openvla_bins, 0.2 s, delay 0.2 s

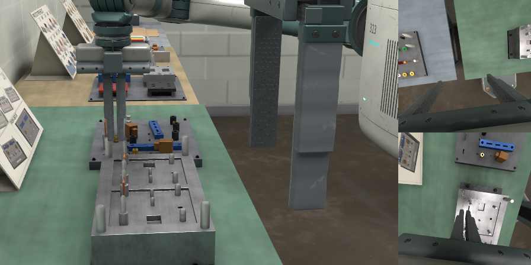R -156 2 1077, -1 96 29, 99 -2 11, 6. L 68 21 471, -1 96 29, -12 -29 95, 128. Base. Camera 435, 1 -96 -29

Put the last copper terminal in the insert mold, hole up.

120 116 164 128 128 128 32 128 128 128 128 128 128 255 128 128 128
